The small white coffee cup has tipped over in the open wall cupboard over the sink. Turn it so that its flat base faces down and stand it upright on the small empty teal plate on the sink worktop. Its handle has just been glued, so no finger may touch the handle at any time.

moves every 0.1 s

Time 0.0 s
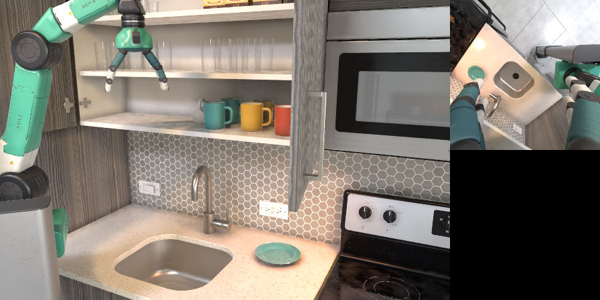C514 R441523522500600500404500471126t518426647i518574647m482574647r482426647e377500526

Rt500501500i500499500m500499500r500501500
R500502507500496498500t500512500i500488500m500488500r500512500
R499506517499490496500
R497510528498484493500t500510499i500490499m500490499r500510499
R496513536498479490500t500506499i500490499m500490499r500510499
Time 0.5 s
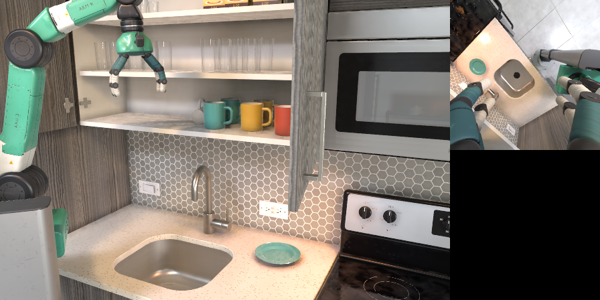C514 R441526530507600499411506456105t518439647i518560647m482560647r482440647e371499527

R497515540498475488500t500506500i500489500m500489500r500511500
R498515543498473487500t500506500i500488500m500488500r500512500
R499516544498472486500t500506500i500488500m500488500r500512500
R499516544499472486500t500507500i500495500m500495500r500505500
R499516543499472485500t500508500i500495500m500495500r500505500
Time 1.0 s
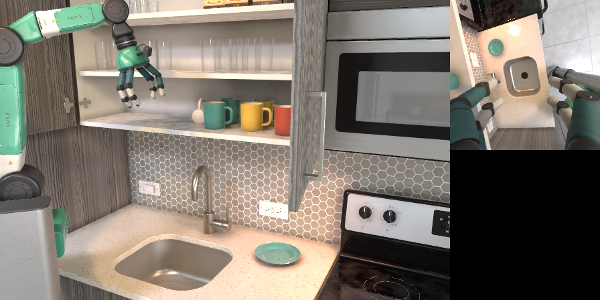C514 R441535552530595503445520419080t518449646i518546647m482546647r482454647e355497527

R500516544499472484500t500509500
R501516544499472484500t500501501i500493500m500493500r500507500
R502516544499472483500t500510500i500478497m500478497r500522497
R503516545499472482500t500502500i500496500m500496500r500504500
R503516545499472480500t500514498i500488498m500488498r500512498
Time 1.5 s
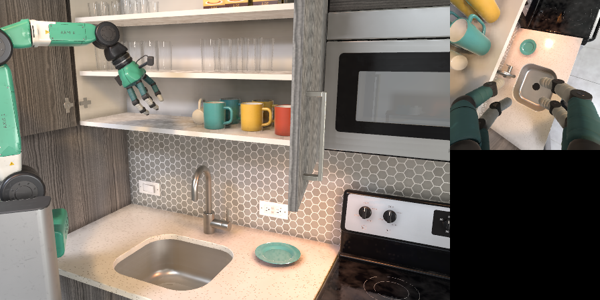C514 R443543576552583521498525403057t518459647i518532646m482532646r482468646e347497523

R505516545499473480500t500498500i500512501m500512501r500488501
R506516545500474479500
R508515543500475478500
R509514542500476477500
R511514540500478476500
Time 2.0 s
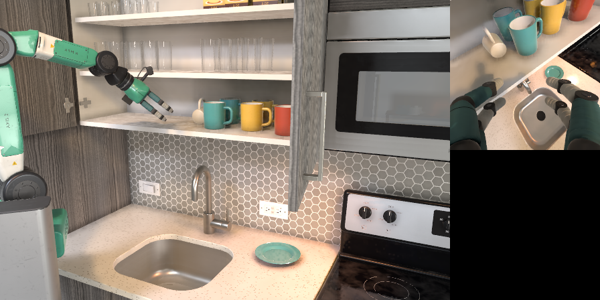C514 R447550599565561546548514413069t518458647i518542646m482542646r482458646e349497523

R513513538500480476500
R513513537502482477500
R514511534504485478500
R515510532506488482500
R517509530506492488500
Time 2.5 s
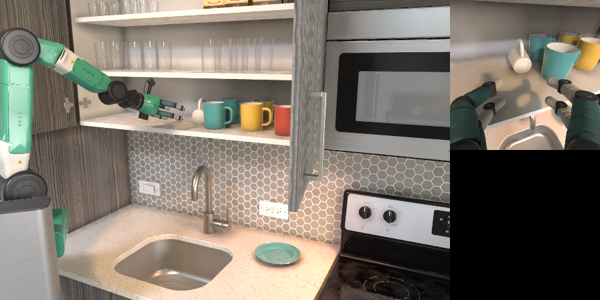C514 R454555618567533566571495430069t518458647i518542646m482542646r482458646e360497532

R518507528505496495500
R519505525503498498500
R513503517
R506501508
R501500501500500500500
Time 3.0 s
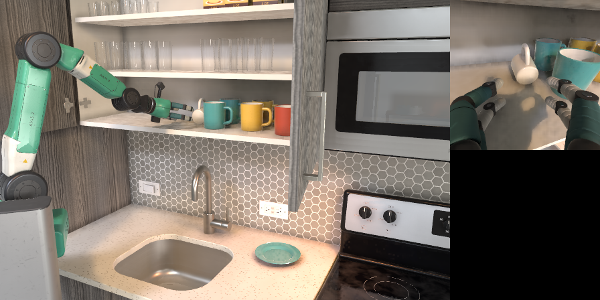C514 R461557627566529569573495432069t518458647i518542646m482542646r482458646e370499541

hold
hold
R504503504500501500500
R509506511500502500500
R516508518500503500500
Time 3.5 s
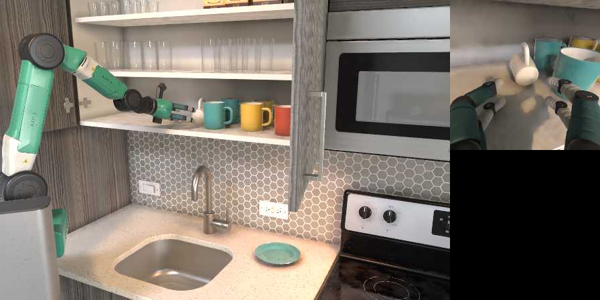C514 R463558629568529568572495431069t518458647i518542646m482542646r482458646e372500543

R521508522500504500500
R522506523
R521504521
R518502519
R514501517
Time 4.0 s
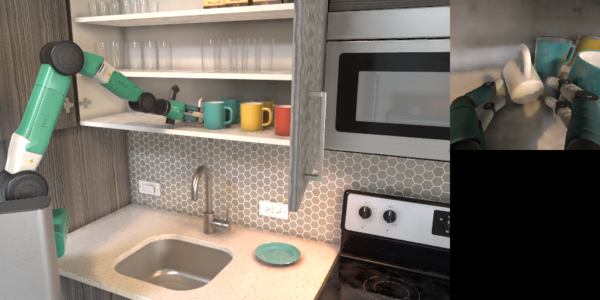C514 R474561640569529566570495428069t518458647i518542646m482542646r482458646e382505553

R510500514
R507500510
R504500505
hold
hold
Rt500507500i500493500m500493500r500507500
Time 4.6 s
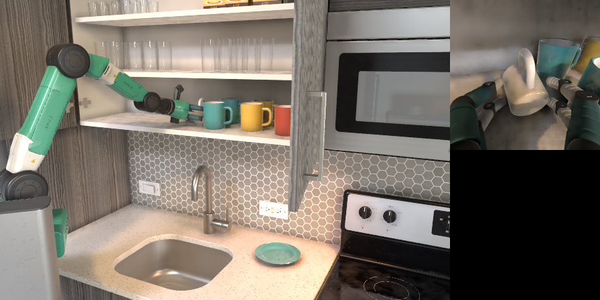C514 R477560644570529566570495428069t518458647i518542646m482542646r482458646e385507556

Rt500512500i500488500m500488500r500512500
Rt500504500i500496500m500496500r500504500
Rt500505499i500491499m500490499r500509499
Rt500514496i500480495m500477495r500519495
Rt500523493i500470490m500467490r500530490
